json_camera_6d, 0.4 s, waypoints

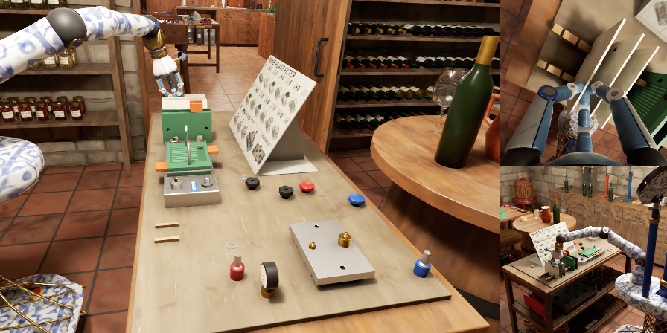R -279 -265 1295, 24 81 53, 22 49 -85, 0, tips 0 -8 146, 4 5 145, -6 4 145. Base. Camera 479, 4 -89 -45
{"arm": {"position": [-0.279, -0.265, 1.295], "rotation": [0.944, -0.324, 0.063, 0.223, 0.485, -0.845], "gripper": 0.000, "thumb": [0.000, -0.008, 0.146], "index": [0.004, 0.005, 0.145], "middle": [-0.006, 0.004, 0.145]}, "base": [0.000, 0.000, 0.000]}

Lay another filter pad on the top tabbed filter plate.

{"arm": {"position": [-0.277, -0.332, 1.247], "rotation": [0.933, -0.341, -0.118, 0.132, 0.626, -0.769], "gripper": 0.044, "thumb": [0.000, 0.024, 0.121], "index": [-0.030, -0.017, 0.107], "middle": [0.028, -0.016, 0.109]}, "base": [0.000, 0.000, 0.000]}
